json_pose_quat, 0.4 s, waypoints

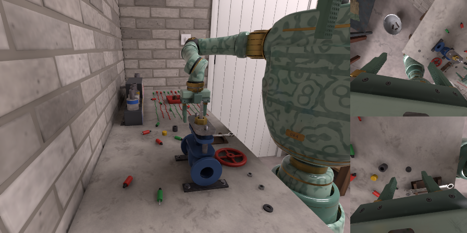R 366 -285 64, 0 0 -100, -94 34 0, 66. L 513 231 356, 0 0 -100, 0 -100 0, 110. Base. Camera 771 288 334, -45 -82 -35, -88 48 0
{"right": {"position": [0.366, -0.285, 0.064], "rotation": [0.000, -0.574, 0.819, 0.001], "gripper": 0.066}, "left": {"position": [0.513, 0.231, 0.356], "rotation": [0.000, 1.000, 0.000, -0.001], "gripper": 0.110}, "base": [0.000, 0.000, 0.000]}

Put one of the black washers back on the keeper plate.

{"right": {"position": [0.364, -0.287, 0.030], "rotation": [0.001, -0.574, 0.819, 0.000]}}
